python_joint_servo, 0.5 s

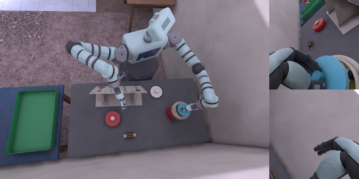R joints 74 127 -39 133 -104 59 -148, 419 -343 394, 34 0 -94, 94 0 34, 81, tips 13 -10 103, 18 89 104, 3 90 105. L joints 85 35 -40 54 133 -109 -22, 609 99 229, 0 0 -100, 4 100 0, 14, tips 13 -26 104, 21 -52 105, 4 -53 105. Torso joints 222. Base. Camera 590 -414 1172, -26 21 -94, 38 92 10
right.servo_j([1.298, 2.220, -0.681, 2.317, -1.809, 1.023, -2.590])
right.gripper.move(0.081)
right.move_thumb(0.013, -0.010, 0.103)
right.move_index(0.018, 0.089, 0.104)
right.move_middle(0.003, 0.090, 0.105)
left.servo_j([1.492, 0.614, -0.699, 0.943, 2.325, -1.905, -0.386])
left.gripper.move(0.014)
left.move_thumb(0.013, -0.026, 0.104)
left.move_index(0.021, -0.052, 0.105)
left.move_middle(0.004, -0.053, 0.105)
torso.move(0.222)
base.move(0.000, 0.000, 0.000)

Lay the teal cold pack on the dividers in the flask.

right.servo_j([1.298, 2.220, -0.683, 2.317, -1.809, 1.021, -2.591])
left.servo_j([1.444, 0.629, -0.678, 0.997, 2.300, -1.858, -0.410])
left.gripper.move(0.001)
left.move_thumb(0.015, -0.043, 0.098)
left.move_index(0.019, -0.043, 0.102)
left.move_middle(0.004, -0.045, 0.102)
